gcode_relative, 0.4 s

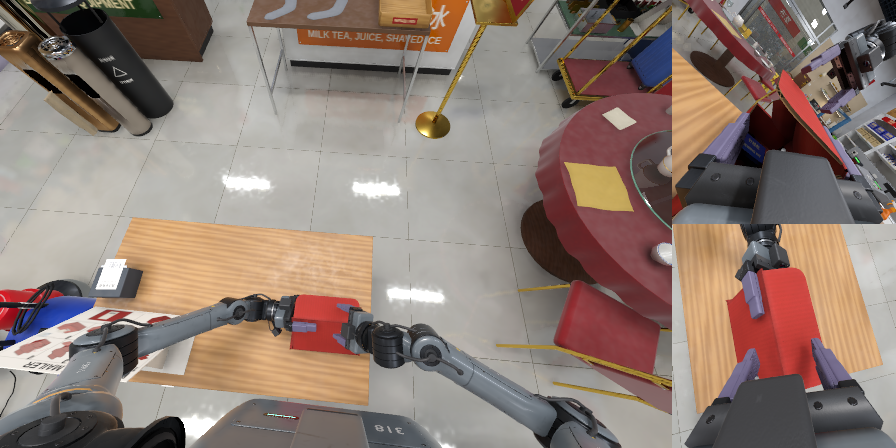R 195 -10 1023, 17 51 -84, 98 -4 17, 75. L 208 75 947, 3 -100 1, -77 -2 64, 94. Base. Head 6 69. Camera 216 6 1768, 36 4 -93, 10 -100 0

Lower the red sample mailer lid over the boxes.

T1 G91 G1 X0.1 Y29.6 Z0.2 A-7.8 B-5.7 C2.1 S75.0
T2 G91 G1 X0.0 Y0.0 Z0.0 A0.0 B0.0 C0.0 S93.7
